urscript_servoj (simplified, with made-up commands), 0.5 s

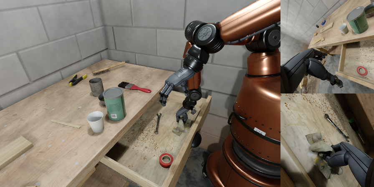R joints 5 70 -20 116 21 -26 10, 367 -242 21, -25 23 -94, 71 -62 -34, 0, tips 17 45 99, 18 59 106, 4 54 106, -10 51 103. L joints -20 43 11 93 106 -40 -102, 559 -39 383, 0 0 -100, -100 0 0, 81, tips 13 10 103, 18 -89 104, 3 -89 105, -11 -90 102. Torso joints 121. Camera 809 395 718, -24 -81 -53, -94 32 -7
right: servoj([0.0875, 1.2247, -0.3455, 2.0265, 0.3710, -0.4515, 0.1664])
right: rq_move(255)
right: set_thumb([0.017, 0.045, 0.099])
right: set_index([0.018, 0.059, 0.106])
right: set_middle([0.004, 0.054, 0.106])
right: set_ring([-0.010, 0.051, 0.103])
left: servoj([-0.3482, 0.7568, 0.1919, 1.6245, 1.8551, -0.6995, -1.7863])
left: rq_move(0)
left: set_thumb([0.013, 0.010, 0.103])
left: set_index([0.018, -0.089, 0.104])
left: set_middle([0.003, -0.089, 0.105])
left: set_ring([-0.011, -0.090, 0.102])
set_torso([0.121])

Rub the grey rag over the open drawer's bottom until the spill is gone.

right: servoj([0.0879, 1.2276, -0.3471, 2.0219, 0.3721, -0.4481, 0.1654])
right: set_thumb([0.017, 0.065, 0.085])
right: set_index([0.017, 0.037, 0.097])
right: set_middle([0.004, 0.041, 0.100])
left: servoj([-0.3485, 0.7574, 0.1920, 1.6236, 1.8554, -0.7001, -1.7867])
